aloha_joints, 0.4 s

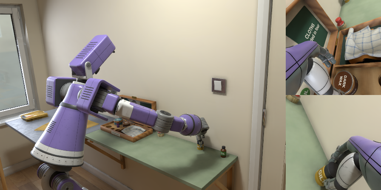R joints 79 53 -67 50 123 -39 -76, 624 -396 44, 24 0 -97, 74 64 19, 33, tips 15 20 124, 24 69 125, 6 69 125, -10 40 60. L joints 104 53 -97 76 117 -45 -52, 571 243 98, 0 0 -100, -50 86 0, 66, tips 15 -6 124, 24 -87 125, 7 -87 125, -10 -40 66. Torso joints 440. Base. Camera -601 -1154 730, 68 69 -24, 70 -71 -6
[1.808, 0.928, -1.694, 1.328, 2.038, -0.790, -0.907, 0.69, 0.015, -0.006, 0.124, 0.024, -0.087, 0.125, 0.007, -0.087, 0.125, -0.010, -0.040, 0.066, 1.384, 0.919, -1.168, 0.876, 2.141, -0.673, -1.320, 0.35, 0.015, 0.020, 0.124, 0.024, 0.069, 0.125, 0.006, 0.069, 0.125, -0.010, 0.040, 0.060, 0.440, 0.000, 0.000, 0.000]

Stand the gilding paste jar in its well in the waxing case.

[1.868, 1.024, -1.693, 1.449, 1.989, -0.811, -0.804, 0.53, 0.015, -0.015, 0.124, 0.024, -0.081, 0.125, 0.007, -0.081, 0.125, -0.010, -0.040, 0.065, 1.438, 1.004, -1.216, 1.058, 2.048, -0.643, -1.136, 0.20, 0.017, 0.036, 0.121, 0.023, 0.062, 0.124, 0.006, 0.061, 0.123, -0.010, 0.042, 0.057, 0.440, 0.000, 0.000, 0.000]
